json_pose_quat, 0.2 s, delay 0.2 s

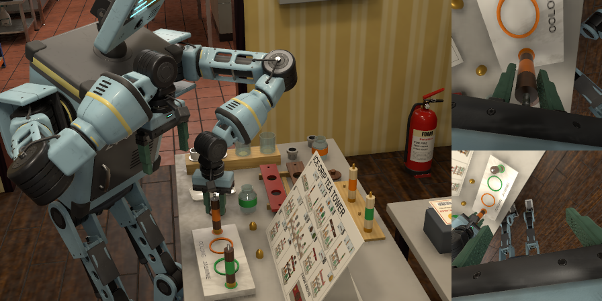R 399 -166 434, 0 0 -100, 0 -100 0, 110. L 307 95 105, 0 0 -100, -92 -39 0, 32. Base. Camera 1209 -953 1055, -55 68 -48, 79 60 -6
{"right": {"position": [0.399, -0.166, 0.434], "rotation": [0.001, -1.000, -0.001, -0.001], "gripper": 0.110}, "left": {"position": [0.307, 0.095, 0.105], "rotation": [0.000, -0.833, 0.553, 0.001], "gripper": 0.032}, "base": [0.000, 0.000, 0.000]}

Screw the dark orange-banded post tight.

{"left": {"position": [0.308, 0.097, 0.105], "rotation": [0.000, -0.979, 0.202, 0.001]}}
